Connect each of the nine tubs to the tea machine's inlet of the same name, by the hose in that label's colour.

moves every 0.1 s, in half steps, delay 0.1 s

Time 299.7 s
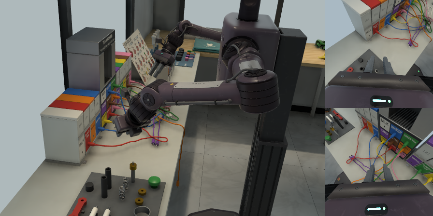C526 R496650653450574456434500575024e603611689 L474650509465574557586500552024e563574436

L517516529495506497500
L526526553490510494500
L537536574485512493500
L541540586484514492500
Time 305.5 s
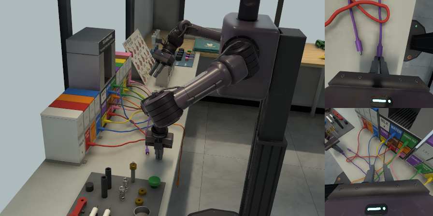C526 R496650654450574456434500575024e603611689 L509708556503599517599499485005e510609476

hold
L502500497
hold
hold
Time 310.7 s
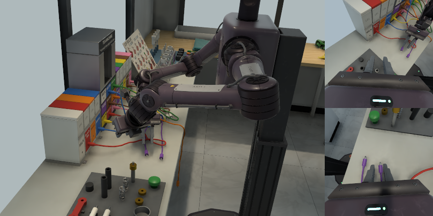C526 R495695565508582443401500487024e545634654 L474650508465574558585499552024e564578436

hold
L503498502
hold
hold
R501508503
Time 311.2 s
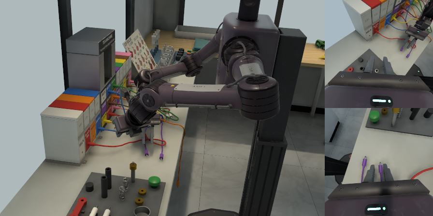C526 R495695565508582443401500487024e545634654 L474650508465574558585499552024e564578436

R498518503499502502500
R497532501
R497542501500502500500
R500540500500502500500
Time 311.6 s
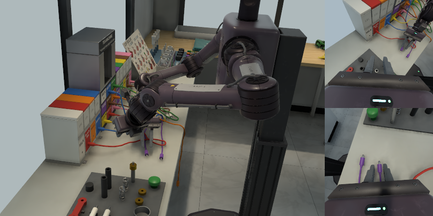C526 R495701565507582443401500488024e545635653 L474650508465574558585499552024e564578436

R500532500
R502522501
R502514504
hold
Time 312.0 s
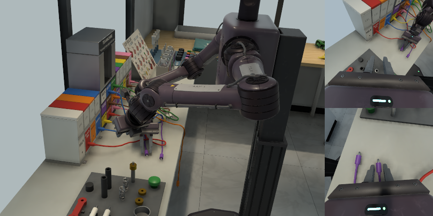C526 R494707565506582443401500489024e546636651 L474650508465574558585499552024e564578436

R502502501
hold
hold
R502502501500500500476
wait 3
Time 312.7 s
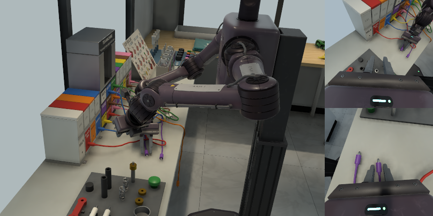C526 R494707565507582443401500489024e546636651 L474650508465574558585499552024e564578436

hold
hold
hold
hold
R501484506
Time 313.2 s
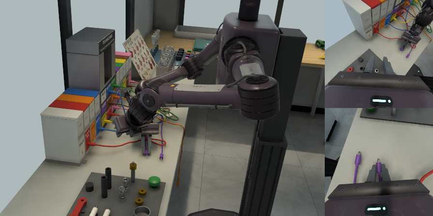C526 R494707565507582443401500489014e546636651 L474650508465574558585499552024e564578436

R500462512
R499434521499502502500
R497416528499506502500
R489420538500518500500
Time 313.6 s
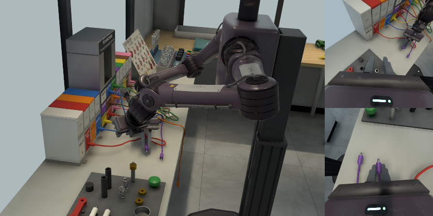C526 R494700567506582443401499489014e546635654 L474650508466574558585499552024e564578436

R482438541501528498500
R481464538500534500500
R481480535500536500500
R481488535500536500500
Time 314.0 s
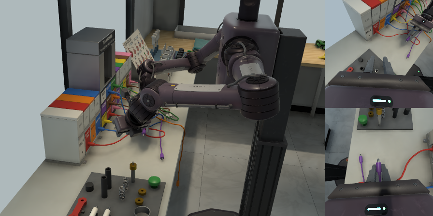C526 R490686575495582443400499508014e550632662 L474650508465574558585499552024e564578436

R479488534500536500500
R480490532500536500500
R481488535500534500500
R481488535499534502500
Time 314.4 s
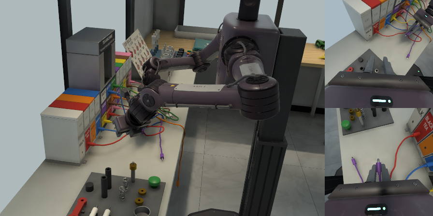C526 R485684582480582446406500535014e556633667 L474650508465574558585499552024e564578436

R481490535500536500500
R482488533500536500500
R482488536500536500500
R481488535500536500500
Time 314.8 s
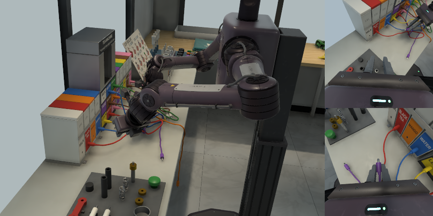C526 R481681589466582454419500559014e561633670 L474650508465574558585499552024e564578436

R482490536500534500500
R482490536502534501500
R482488536502536501500
R482488536500536500500
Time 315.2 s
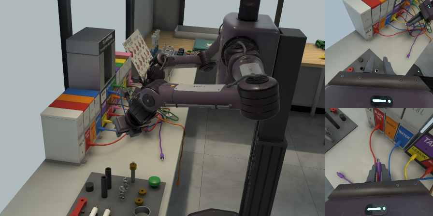C526 R476679597455582465438500579014e565633671 L474650508465574558585499552024e564578436

R484488537500534500500
R484488537500534500500
R482490536500536500500
R482490536502536501500
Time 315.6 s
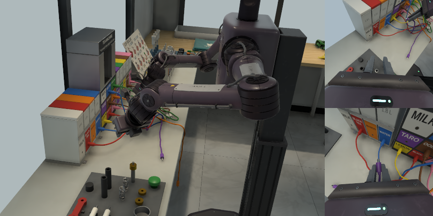C526 R472677605447582478462500592014e566633671 L474650508465574558585499552024e564578436

R481492538502534501500
R476500535500534500500
R468510532500534500500
R457524528502534501500
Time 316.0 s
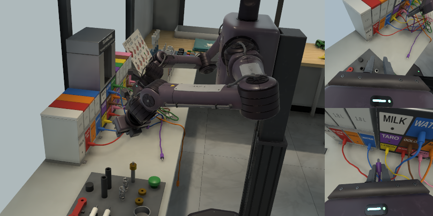C526 R467676612443582493488500599014e564635668 L474650508465574558585499552024e564578436

R449534522502534501500
R457532516500526500500
R470524510499516502500
R487512506
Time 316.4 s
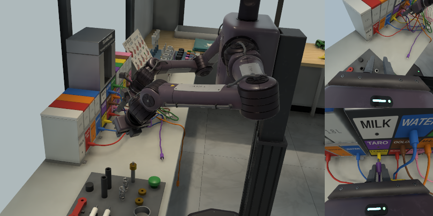C526 R456682617443582507512499599014e559637663 L474650508465574558585499552024e564578436

hold
R502498501500500500500
hold
hold
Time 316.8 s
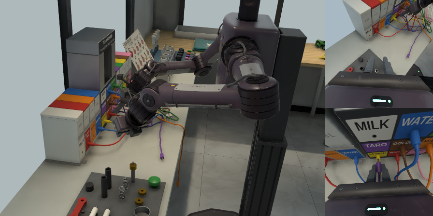C526 R455684618443582509515500599014e558636663 L474650508465574558585499552024e564578436

hold
R489498503
R475496503
R472496504
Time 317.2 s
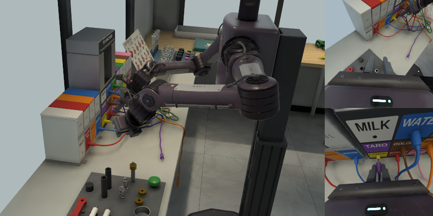C526 R453684618443582509515500599014e557636662 L474650508465574558585499552024e564578436

R476498504
R481498505
R486498503
hold
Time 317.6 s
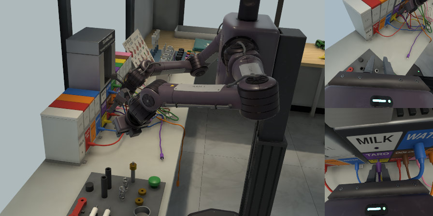C526 R447684618443582509515500599014e553636660 L474650508465574558585499552024e564578436

R501498503
R502498501
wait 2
R496498502
R492498502498500499500
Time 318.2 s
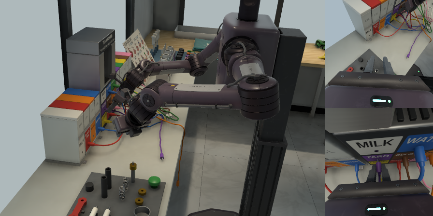C526 R446684618443582509515499599014e552635659 L474650508465574558585499552024e564578436

R486498503499500502500e483490497
R478498505
R468498506499500506500
R465496507500500507500
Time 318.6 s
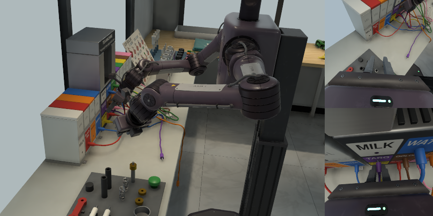C526 R445684619444582509515499599014e550634659 L474649508465574558585499552024e564578436

R464496508
hold
hold
hold
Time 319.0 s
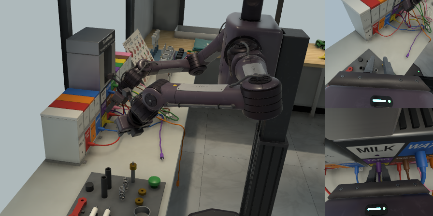C526 R444684619443582509515499599014e549634658 L475649508465574558585500552024e564578436

hold
R491498504497500505500
R503498502497500501500
R504498500
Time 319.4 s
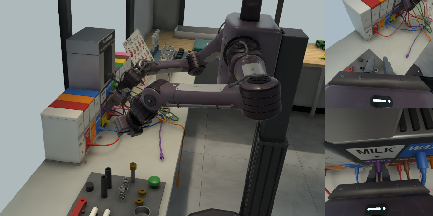C526 R443684619443582509515499599014e549634658 L474650508465574558585499552024e564578436

R504498500
hold
hold
R504498500499500502510
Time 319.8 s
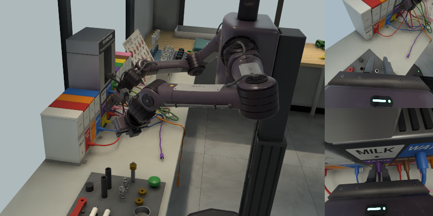C526 R443684619444582509515500599014e550634659 L474650508465574558585499552024e564578436

hold
R504498500500500500500
hold
hold
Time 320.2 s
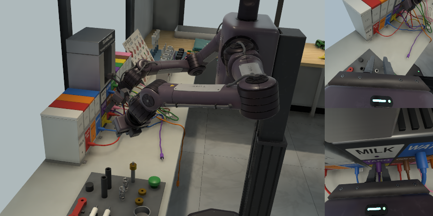C526 R444684619443582509515500599021e550634659 L474650508465574558585499552024e564578436

hold
hold
hold
hold
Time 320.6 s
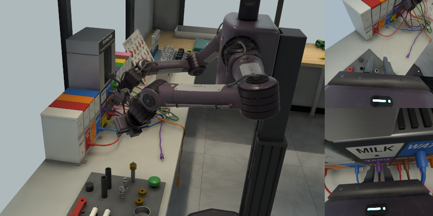C526 R444684619443582509515500599024e550634659 L474650508465574558585499552024e564578436

hold
R514484499
R528468496
R549448493500494500500
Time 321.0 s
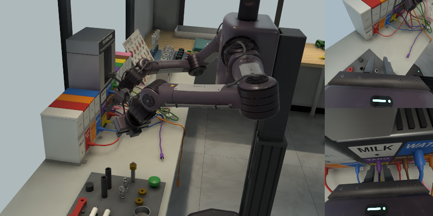C526 R446682618443582509515500599024e551635659 L474650508466574558585499552024e564578436

R567436487500488500500
R575438481500480500500e531522491
R577452470500470500500
R572478455500466500500
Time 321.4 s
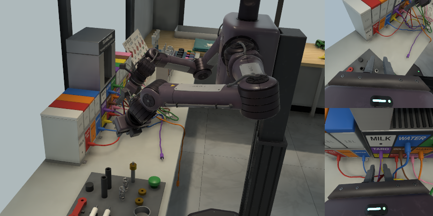C526 R460669614442582502503500600024e558639659 L474650508465574558585499552024e564578436

R567502440501464498500
R563516436501462498500
R558520437500462500500
R554520439498462499500
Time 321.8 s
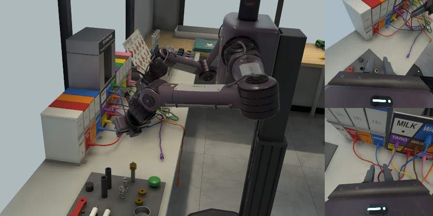C526 R474670602444582487475499597024e565641660 L474650508465574558585499552024e564578436

R549518443498462499500
R545516450500464500500
R542516455500464500500
R541514457500462500500
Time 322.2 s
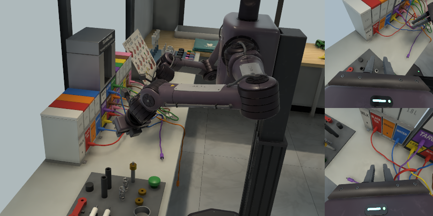C526 R484674589450582472449499586024e569641662 L474650508465574558585499552024e564578436

R539512460498462499500
R539512460498464499500
R540514459500464500500
R542514458499462502500
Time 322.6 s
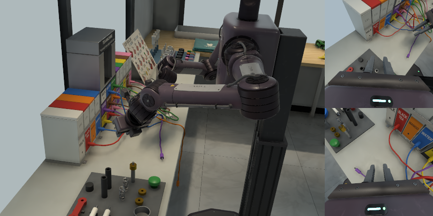C526 R492677580461582459427500569024e570641663 L474650508465574558585499552024e564578436

R541512460499462502500
R540514461500464500500
R539512460498464499500
R540514461498464499500
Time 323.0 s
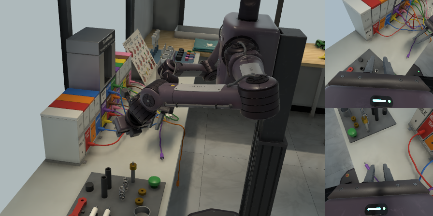C526 R501680571474582449411499545024e568641661 L474650508465574558585499552024e564578436

R539516463500464500500
R536520468500464500500
R534526472500462500500
R526540481500462500500
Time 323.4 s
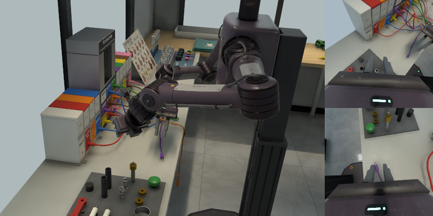C526 R509684563489582443402500519024e565642658 L474650508465574558585499552024e564578436

R516548489500466500500
R511542497500474500500
R506530501500484500500
R503514502500492500500
